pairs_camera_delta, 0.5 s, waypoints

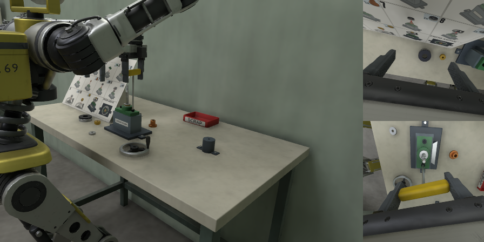R -179 -160 1032, -6 95 30, 43 -24 87, 83. L -384 -196 1229, -6 95 30, 75 24 -62, 110. Base. Camera 388, 6 -95 -30

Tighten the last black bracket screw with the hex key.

R: position x=-1 y=-7 z=-3 rotation rx=+3.3 ry=-48.5 rz=-15.1 grip=-10 | L: position x=+0 y=+0 z=+0 grip=+1 | base forward=+0 left=+0 turn_left=+0.0
